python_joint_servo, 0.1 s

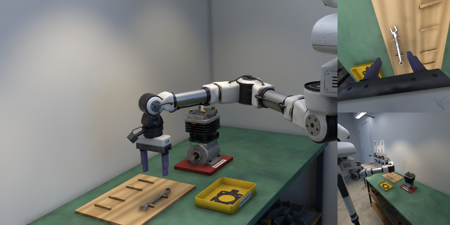R joints 35 95 -90 96 -84 90 -28, 759 123 135, 0 1 -100, 100 -2 0, 70. Torso joints 662. Base. Camera -61 1241 680, 54 -80 -25, -84 -55 -6
arm.servo_j([0.611, 1.664, -1.562, 1.673, -1.472, 1.562, -0.485])
arm.gripper.move(0.070)
torso.move(0.662)
base.move(0.000, 0.000, 0.000)

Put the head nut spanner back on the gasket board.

arm.servo_j([0.639, 1.724, -1.497, 1.715, -1.398, 1.620, -0.462])
arm.gripper.move(0.072)
